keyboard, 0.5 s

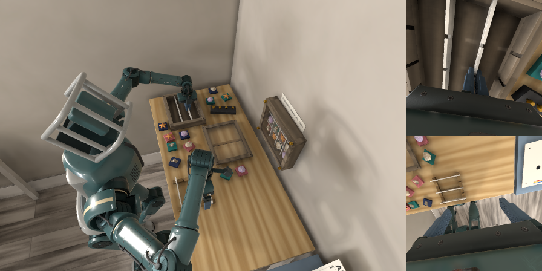R -2 859 422, 0 100 0, 28 0 -96, 110. L -93 1154 1131, 0 100 0, 96 0 28, 5. Base. Camera 1180, 0 78 62, 100 0 0

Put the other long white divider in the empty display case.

L> f3 w1 z15
